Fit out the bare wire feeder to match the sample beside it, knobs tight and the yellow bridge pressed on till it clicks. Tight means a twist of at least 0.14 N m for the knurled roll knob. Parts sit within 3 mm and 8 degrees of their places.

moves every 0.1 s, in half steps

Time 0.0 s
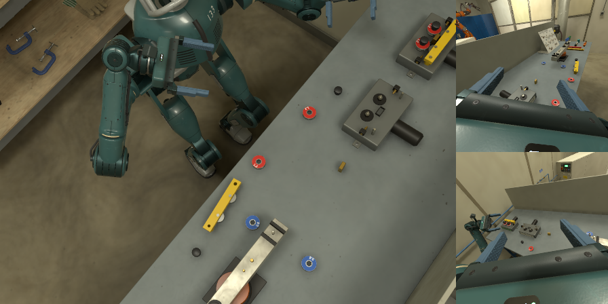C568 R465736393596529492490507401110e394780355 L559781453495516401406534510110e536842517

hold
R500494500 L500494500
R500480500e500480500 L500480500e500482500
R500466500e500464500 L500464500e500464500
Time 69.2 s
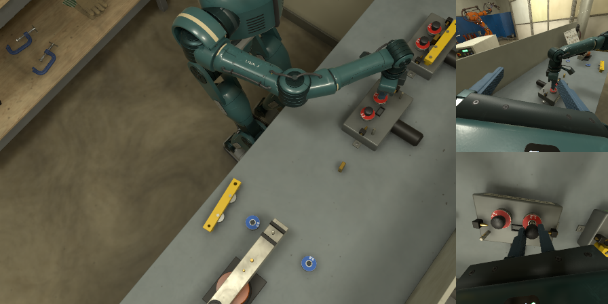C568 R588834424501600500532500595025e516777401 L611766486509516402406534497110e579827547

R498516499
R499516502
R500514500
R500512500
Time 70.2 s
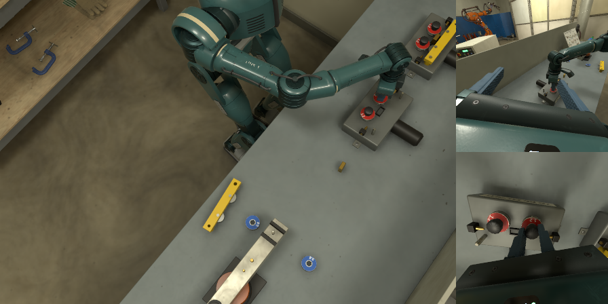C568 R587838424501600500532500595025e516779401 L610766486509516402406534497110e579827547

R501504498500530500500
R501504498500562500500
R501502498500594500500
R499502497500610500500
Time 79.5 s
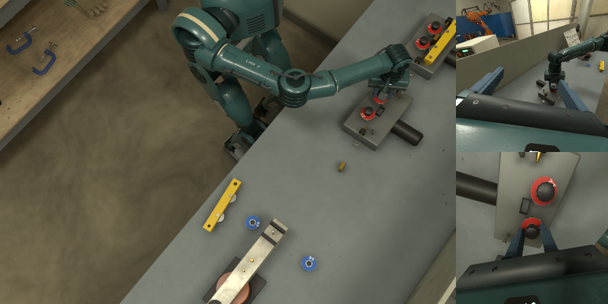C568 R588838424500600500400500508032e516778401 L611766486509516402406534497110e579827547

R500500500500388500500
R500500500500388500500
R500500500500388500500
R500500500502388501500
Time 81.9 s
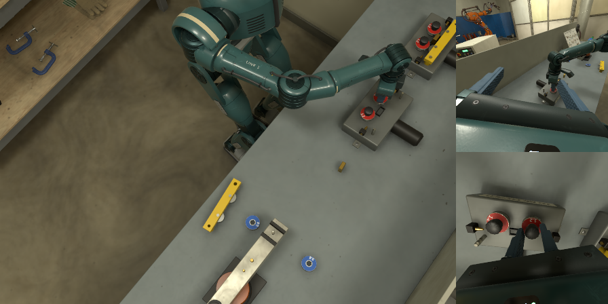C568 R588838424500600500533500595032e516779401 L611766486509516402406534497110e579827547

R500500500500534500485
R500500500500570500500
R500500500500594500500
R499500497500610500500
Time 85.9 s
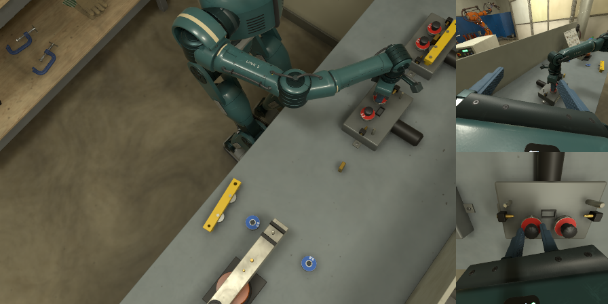C568 R587839424500600500465500407032e516779401 L611766486509516402406534497110e579827547

R500500500500390500500
R500500500500390500500
R501500498500388500500
R500500500502388501500
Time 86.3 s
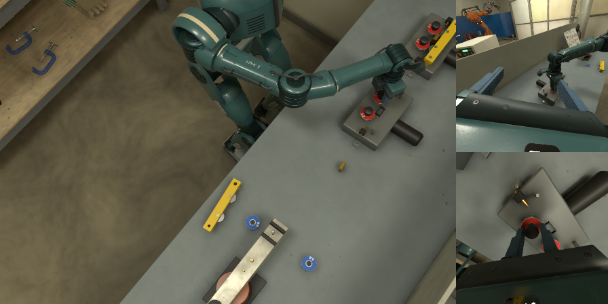C568 R587839424500600500547500412032e516779402 L611766486509516402406534497110e579827547

R500500500502388501500
R500500500500388500500
R500500500500390500500
R500500500500390500500
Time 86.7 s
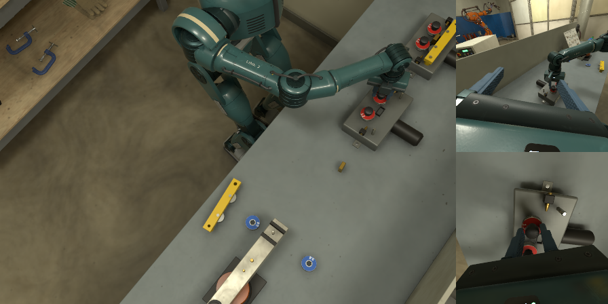C568 R587839424500600499594500467032e516779402 L611766486509516402406534497110e579827547

R500500500502388501500
R500500500502388501500
R500500500500388500500
R500500500501388498500
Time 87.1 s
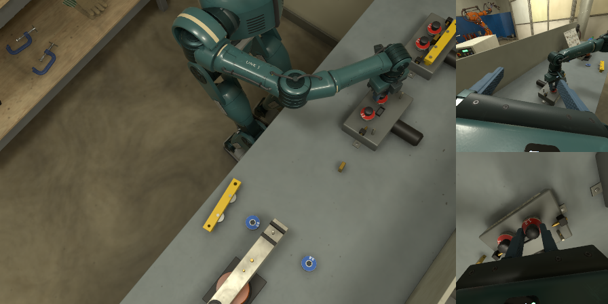C568 R587839424500600499581500559032e516779401 L611766486509516402406534497110e579827547

R501500498502390501500
R500500500500398500500
R501500503500436500500
R500500500500478500500
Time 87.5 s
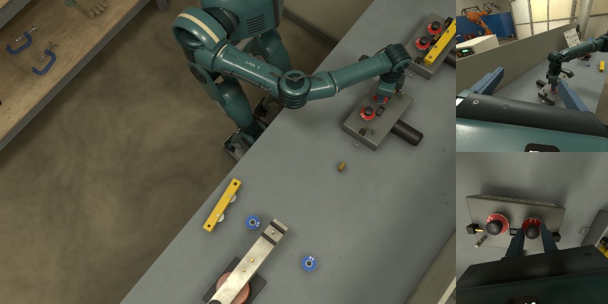C568 R588839424501600500533500594032e516779401 L611766486509516402406534497110e579827547

hold
hold
R500500500500534500485
R500500500500570500500
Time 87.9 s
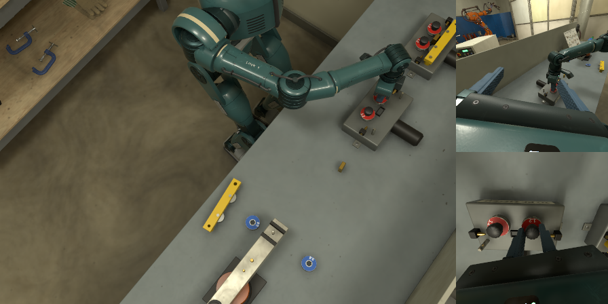C568 R587839424501600500542500591029e516779401 L611766486509516402406534497110e579827547

R500500500500594500500
R501500498499608502500
R501500498499616502500
R499500497498618499500
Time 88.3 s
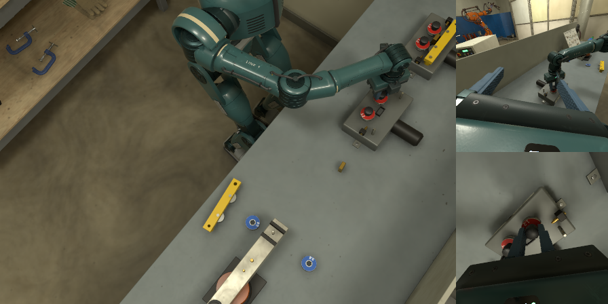C568 R588839424500600500597500523025e516779402 L611766486509516402406534497110e579827547

R499500497498618499500
R499500497499618502500
R499500497499616502500
R499500497497616501500
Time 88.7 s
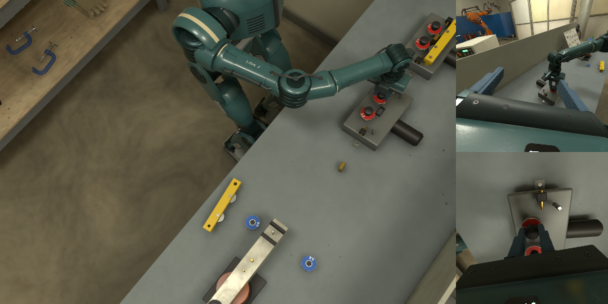C568 R588839424500600500579500438025e516779402 L611766486509516402406534497110e579827547

R499500497499618502500
R498500499499618502500
R498500499499618502500
R498500499499616502500
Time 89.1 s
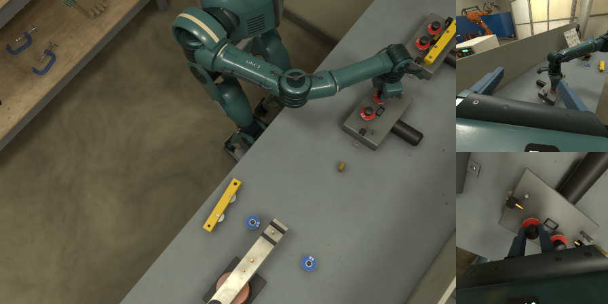C568 R588839424500600500500500400025e516779402 L611766486509516402406534497110e579827547

R498500499499616502500
R498500499499618502500
R498500499499618502500
R498500499499616502500
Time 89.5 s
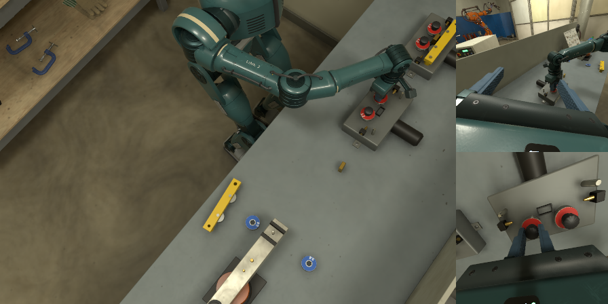C568 R588839424500600501422500437025e516779402 L611766486509516402406534497110e579827547

R498500499499616502500
R497500501499618502500
R498500499499618502500
R500500500499616502500
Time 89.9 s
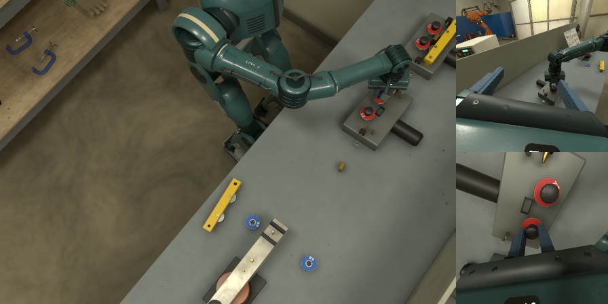C568 R588839424501600501402501522025e516779401 L611766486509516402406534497110e579827547

R500500500499616502500
R500500500499610502500
R500500500499568502500
R500500500500524500500
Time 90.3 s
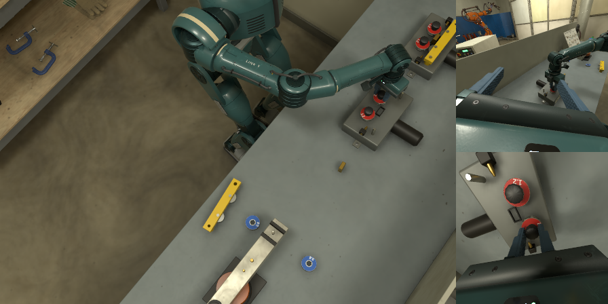C568 R588839424501600500434500575025e516778401 L611766486509516402406534497110e579827547

hold
hold
R500500500500466500510
R500500500502430501507
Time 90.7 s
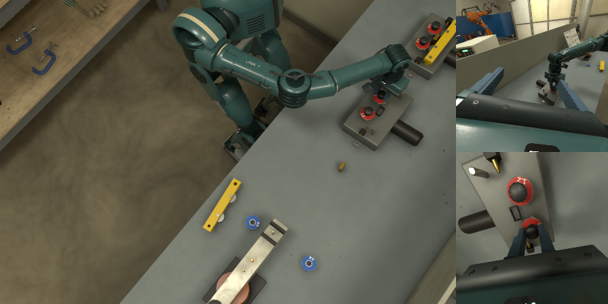C568 R588839424500600500422500563030e516778401 L611766486509516402406534497110e579827547

R500500500502406501500
R500502500500390500500
R500500500500384500500
R500500500500384500500
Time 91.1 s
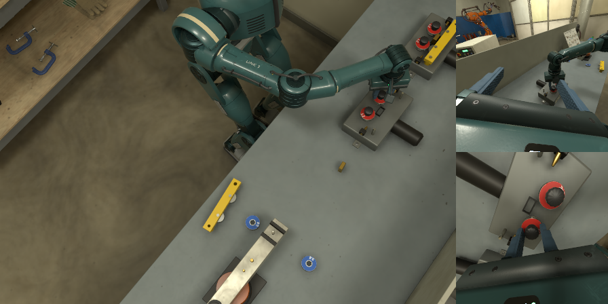C568 R588839424500600500401500485032e516779402 L611766486509516402406534497110e579827547

R500500500500382500500
R500500500500382500500
R500500500500384500500
R500500500502384501500
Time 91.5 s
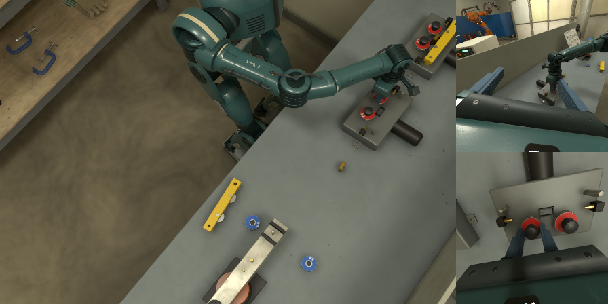C568 R587839424499600500450499413032e516779402 L611766486509516402406534497110e579827547

R500500500502382501500
R500500500501382498500
R500500500501384498500
R500500500500384500500
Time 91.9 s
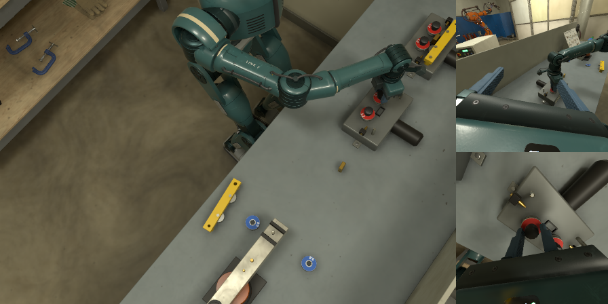C568 R587839424500600500536500407032e516779402 L611766486509516402406534497110e579827547

R500500500500382500500
R500500500502382501500
R500500500502384501500
R500500500500384500500
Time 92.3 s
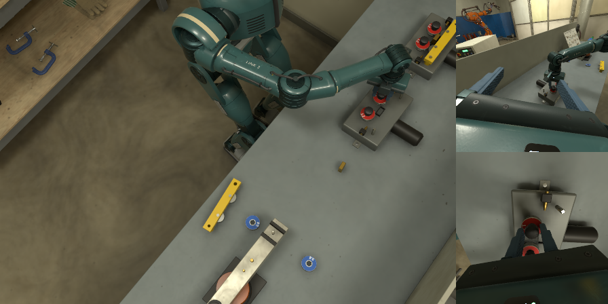C568 R587839424500600500596500471032e516779402 L611766486509516402406534497110e579827547

R500500500500384500500
R500500500500384500500
R500500500500382500500
R500500500500382500500
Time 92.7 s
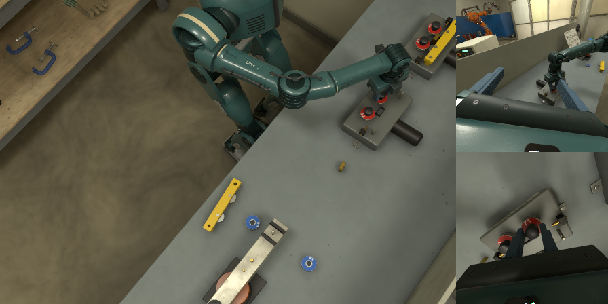C568 R587839424501600499582500557032e516780401 L611766486509516402406534497110e579827547

R500500500502384501500
R500500500502392501500
R500500500500432500500
hold
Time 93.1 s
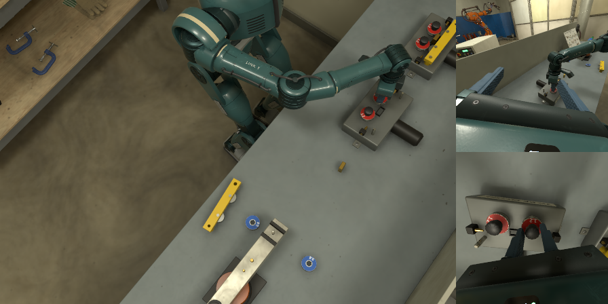C568 R587839424500600500533500594032e516780401 L611766486509516402406534497110e579827547

hold
R500500500500500500500
hold
R500500500500506500485
R500500500500534500500
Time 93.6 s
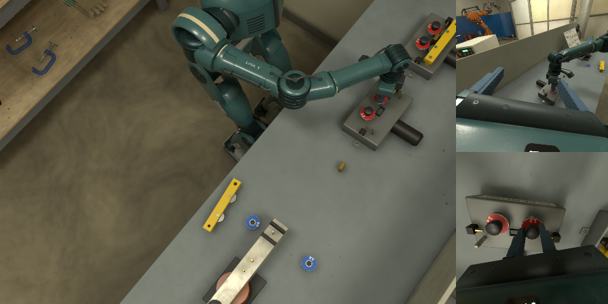C568 R587839424501600500538500593026e516780401 L611766486509516402406534497110e579827547

R500500500500566500500
R501500498500592500500
R501500498500608500500
R501500498497616501500
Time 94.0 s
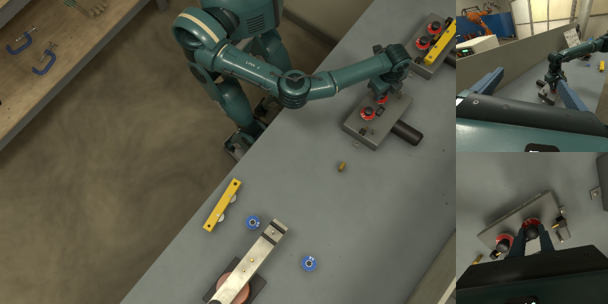C568 R588839424500600500590500544025e516780401 L611766486509516402406534497110e579827547

R499500497499618502490
R499500497500618500500
R499500497497618501500
R499500497499618502500
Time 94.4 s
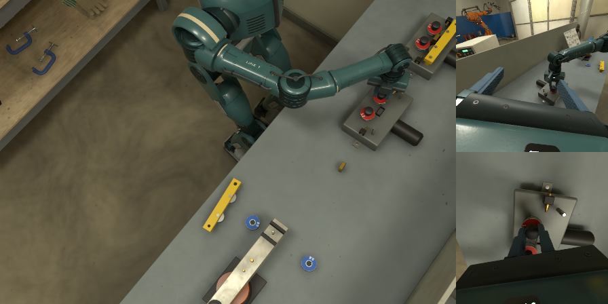C568 R588839424500600500590500457025e516780402 L611766486509516402406534497110e579827547

R499500497499616502500
R499500497499616502500
R498500499499618502500
R498500499499618502500
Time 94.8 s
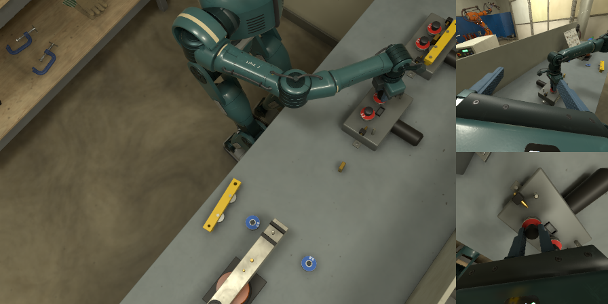C568 R588839424500600500523500403025e516779402 L611766486509516402406534497110e579827547

R498500499499616502500
R498500499499616502500
R498500499499618502500
R498500499499618502500
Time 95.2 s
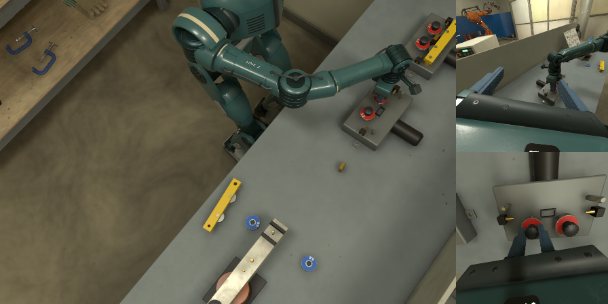C568 R588839424500600500438500422025e516779402 L611766486509516402406534497110e579827547

R498500499499618502500
R498502499499616502500
R498502499499616502500
R498502499499618502500
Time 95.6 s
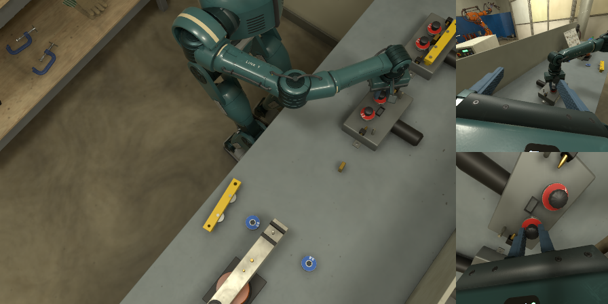C568 R588839424501600501400501499025e516779401 L611766486509516402406534497110e579827547

R500502500499618502500
R500502500499616502500e502488501
R500502500499610502500
R500502500499570502500
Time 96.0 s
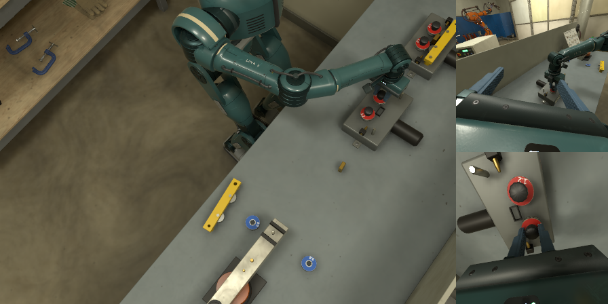C568 R588839424500600500430500572026e516777402 L610766486509516402406534497110e579827547

R500502500500526500500
hold
hold
R500500500500502500510
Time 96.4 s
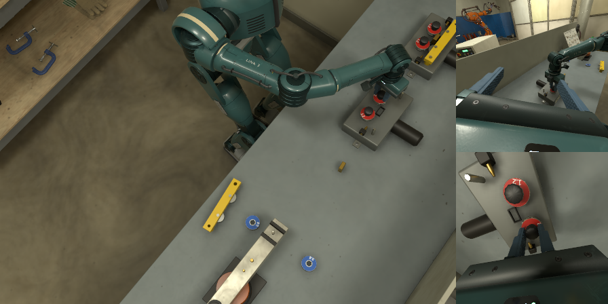C568 R588839424500600500434500575026e516777402 L611766486509516402406534497110e579827547

R500498500500502500507
hold
hold
hold
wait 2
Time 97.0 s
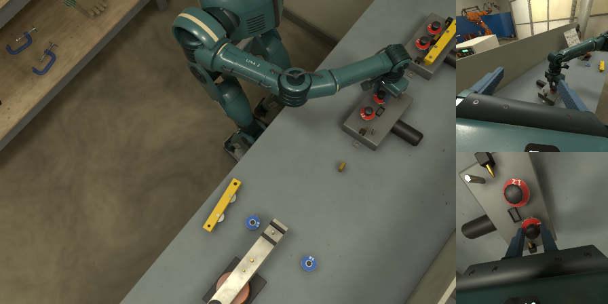C568 R588839424500600500434500575032e516777402 L611766486509516402406534497110e579827547

R499480497500496500500
R495462493499490502513
R482466474495472504500
R467480452494452506500
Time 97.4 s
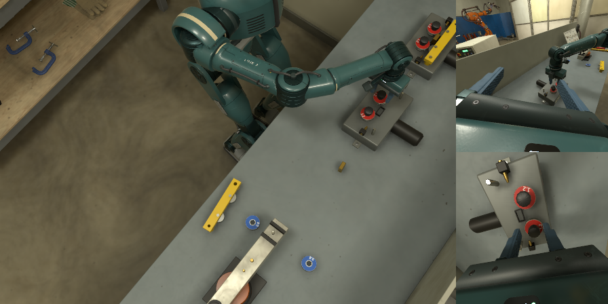C568 R585833420499600498423500564045e515774400 L611766486509516402406534497110e579827547

R454488426492434507500
R446496412487422507500
R442502408484416505500
R442506406482414504500
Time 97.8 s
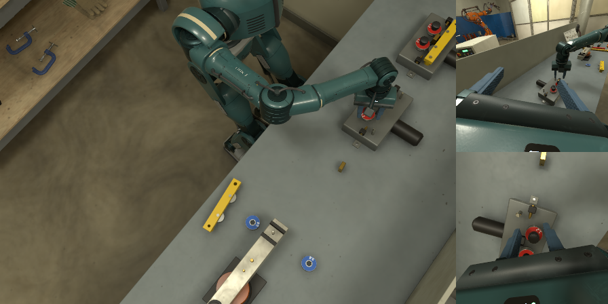C568 R573832400500599486400501509045e504771387 L611766486509516402406534497110e579827547

R444510407483414502500
R447512411485414498500
R450516413487416495500
R452520418488420493500
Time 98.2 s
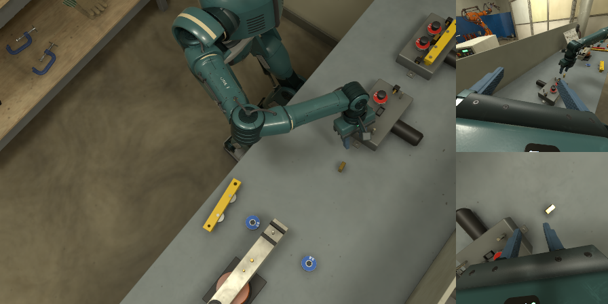C568 R561835381514597478415501447045e485770373 L611766486509516402406534497110e579827547

R458524428489426491500
R466528442490438492500
R480532466494458494500
R492532486497478498500
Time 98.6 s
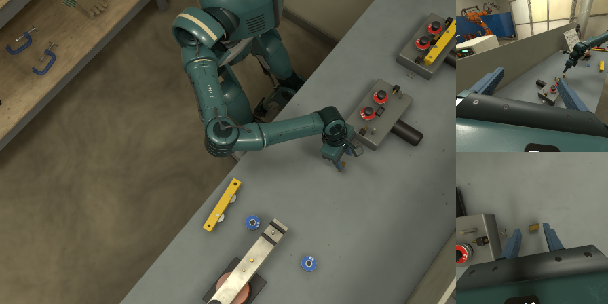C568 R554841370528594481443500418045e468774366 L610766486509516402406534497110e579827547

R499520497500492500500
hold
R500500500
hold
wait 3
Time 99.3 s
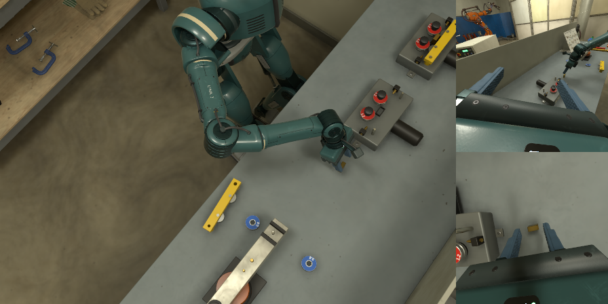C568 R554843370528594481444500417045e468775366 L611766486509516402406534497110e579827547

R501512498498498499500
R504524497
R504528497500498500500
R501526498501498498491
